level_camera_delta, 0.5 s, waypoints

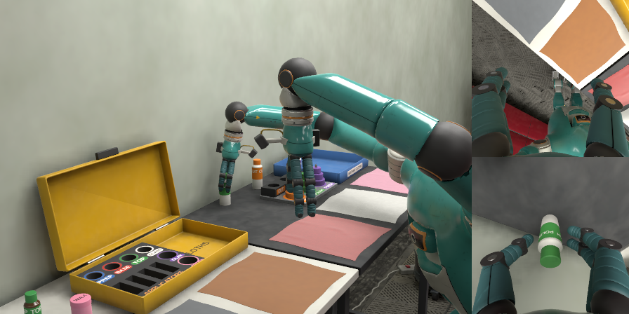R -47 527 1747, -18 98 1, -9 0 -100, 53, tips 0 -36 146, 12 34 146, -12 34 146. L 111 350 1061, 0 100 0, -9 0 100, 126, tips 0 75 145, 12 -74 147, -12 -74 147. Base. Camera 597, -1 24 97, 100 3 0

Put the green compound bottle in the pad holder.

R500509500500500500492t500504500i500496500m500496500 B500500500
